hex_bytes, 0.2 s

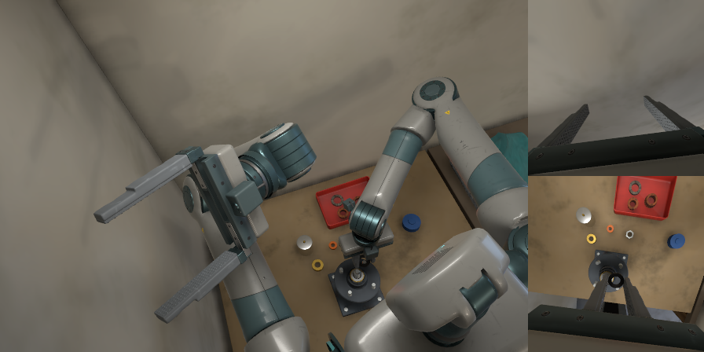R 89 1182 436, 0 100 0, 97 0 26, 36. L -211 433 169, -62 -30 -73, 25 80 -55, 128. Camera 1379, -14 84 53, 99 16 0

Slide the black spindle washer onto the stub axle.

79D755826800800800CC480880380C800800800000
